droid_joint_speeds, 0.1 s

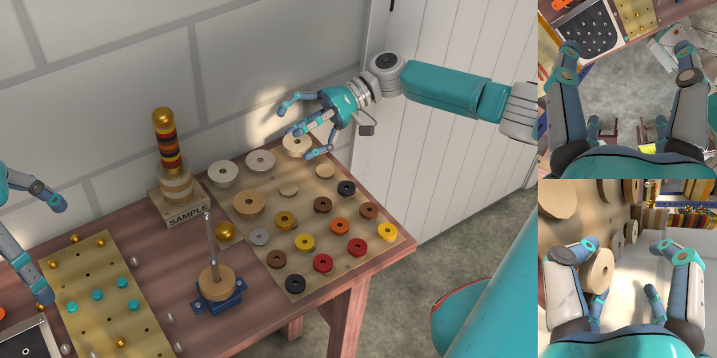R joints 35 46 -26 52 131 -65 -50, 581 -332 43, 42 86 -29, 72 -12 68, 80, tips 0 -51 123, 43 0 124, 0 43 124, -47 0 123. L joints 118 58 -93 76 -60 98 -50, 507 249 374, 0 0 -100, 0 -100 0, 126, tips 0 73 123, 73 0 123, 0 -73 123, -73 0 123. Torso joints 440. Camera 109 336 819, 42 -52 -74, -79 -61 -2

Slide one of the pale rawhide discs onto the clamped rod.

[-0.12, 0.11, 0.01, 0.37, -0.01, 0.16, 0.19, 0.61, 0.000, 0.063, -0.010, -0.081, 0.000, -0.026, 0.000, -0.081, -0.026, 0.082, 0.000, -0.021, 0.00, 0.00, 0.00, 0.01, 0.00, 0.00, 0.00, 0.00, 0.000, 0.000, 0.000, 0.000, 0.000, 0.000, 0.000, 0.000, 0.000, 0.000, 0.000, 0.000, 0.000]
